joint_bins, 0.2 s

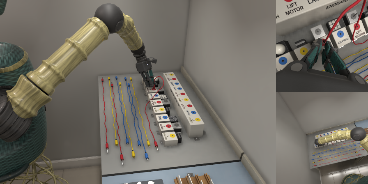R joints 125 -13 38 78 -56 -63 122, 813 151 70, 23 -33 -91, -83 -55 -1, 11. Torso joints 585. Base. Camera 175 -1055 810, 36 78 -51, 91 -42 1

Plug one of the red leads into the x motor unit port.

126 127 127 127 128 129 129 0 128 128 128 128
